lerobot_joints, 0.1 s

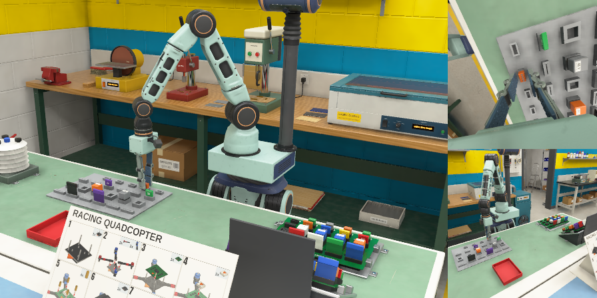R joints 43 21 -1 129 0 31 -135, 292 -254 43, -1 0 -100, 100 1 -1, 28. Torso joints 372. Base. Camera 1628 828 744, -83 -47 -32, -50 87 2
{"j1.pos": 43.4, "j2.pos": 20.5, "j3.pos": -0.6, "j4.pos": 128.9, "j5.pos": -0.1, "j6.pos": 30.8, "j7.pos": -134.6, "grip.pos": 20, "t1.pos": 371.6, "forward.pos": 0.0, "left.pos": 0.0, "turn_left.pos": 0.0}

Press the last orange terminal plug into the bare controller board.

{"j1.pos": 43.4, "j2.pos": 20.5, "j3.pos": -0.6, "j4.pos": 128.9, "j5.pos": -0.1, "j6.pos": 30.9, "j7.pos": -134.6, "grip.pos": 0, "t1.pos": 371.6, "forward.pos": -0.1, "left.pos": 0.0, "turn_left.pos": 0.0}
